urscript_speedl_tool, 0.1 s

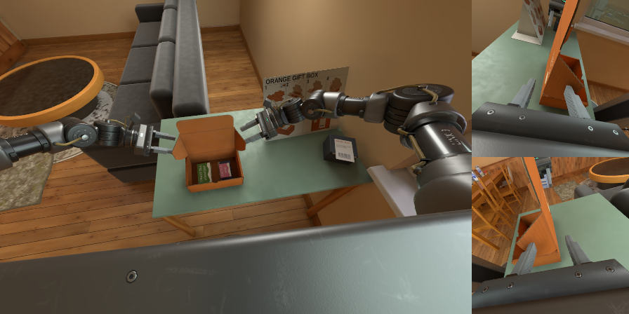R 37 537 443, -87 47 -15, -16 2 99, 58. L -251 536 394, 87 48 13, 17 -3 -99, 58. Base. Head -6 58. Camera 707, 0 85 53, 100 0 0

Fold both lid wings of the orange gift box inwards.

speedl(in_tool([0.042, -0.017, 0.082, 0.00, 0.00, 0.00]), a=5) # right
rq_move(121) # right
speedl(in_tool([0.042, 0.012, 0.080, 0.00, 0.00, 0.00]), a=5) # left
rq_move(121) # left
set_base([0.000, 0.000, 0.00])
set_head([0.00, 0.00])
